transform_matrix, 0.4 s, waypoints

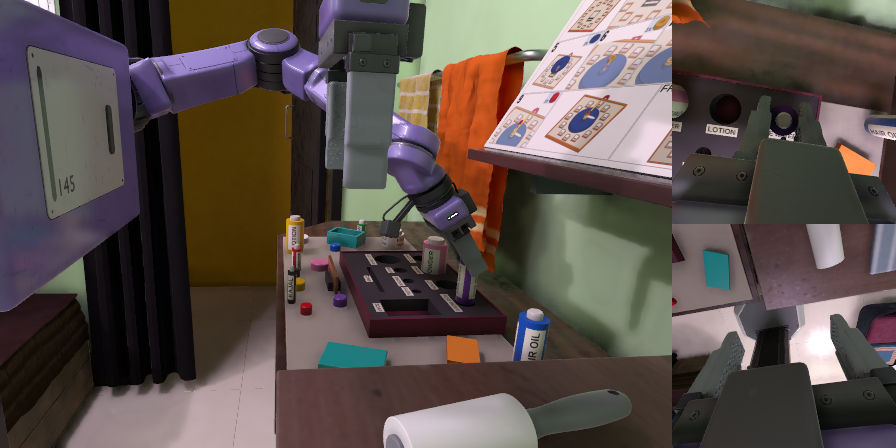R 390 -167 297, 0 0 -100, 0 -100 0, 94. L 646 117 110, 57 0 -82, -1 -100 0, 28. Base. Camera 331 -499 333, 14 96 -25, 99 -14 4
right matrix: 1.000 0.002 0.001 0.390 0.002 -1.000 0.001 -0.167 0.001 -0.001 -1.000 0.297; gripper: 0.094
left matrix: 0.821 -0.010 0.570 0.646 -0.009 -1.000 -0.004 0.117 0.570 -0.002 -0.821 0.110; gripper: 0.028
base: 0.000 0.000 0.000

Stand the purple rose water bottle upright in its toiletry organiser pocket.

left matrix: 0.821 -0.010 0.571 0.646 -0.009 -1.000 -0.004 0.117 0.571 -0.002 -0.821 0.101; gripper: 0.023
